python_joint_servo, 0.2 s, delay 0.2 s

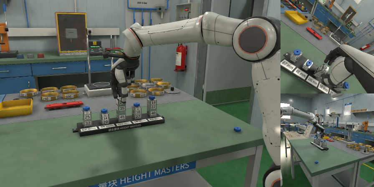R joints -24 15 83 -35 57 16, 688 244 912, 1 -2 -100, 100 2 1, 49, tips 21 31 177, 34 102 178, 9 102 177, -14 58 89, -31 55 83. Torso joints 267. Base. Camera -243 532 1219, 89 -36 -29, -38 -93 1
arm.servo_j([-0.425, 0.259, 1.444, -0.605, 1.001, 0.275])
arm.gripper.move(0.049)
arm.move_thumb(0.021, 0.031, 0.177)
arm.move_index(0.034, 0.102, 0.178)
arm.move_middle(0.009, 0.102, 0.177)
arm.move_ring(-0.014, 0.058, 0.089)
arm.move_little(-0.031, 0.055, 0.083)
torso.move(0.267)
base.move(0.000, 0.000, 0.000)

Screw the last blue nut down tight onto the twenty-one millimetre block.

arm.servo_j([-0.356, 0.148, 1.487, -0.518, 1.041, 0.088])
arm.move_index(0.034, 0.101, 0.178)
arm.move_ring(-0.014, 0.058, 0.094)
arm.move_little(-0.030, 0.055, 0.085)
